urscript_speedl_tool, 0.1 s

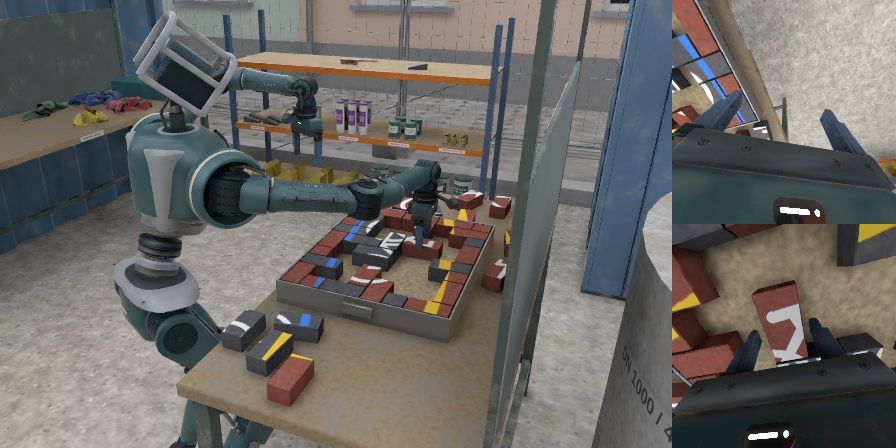R 248 738 1518, 0 100 0, -41 0 -91, 68. L -92 557 1751, 0 100 0, -58 0 81, 110. Base. Camera 811, 0 41 91, 100 0 0

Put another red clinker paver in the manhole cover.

speedl(in_tool([0.000, 0.000, 0.000, 0.00, 0.00, 0.00]), a=5) # right
rq_move(98) # right
speedl(in_tool([0.000, 0.000, 0.000, 0.00, 0.00, 0.00]), a=5) # left
rq_move(0) # left
set_base([0.000, 0.000, 0.00])
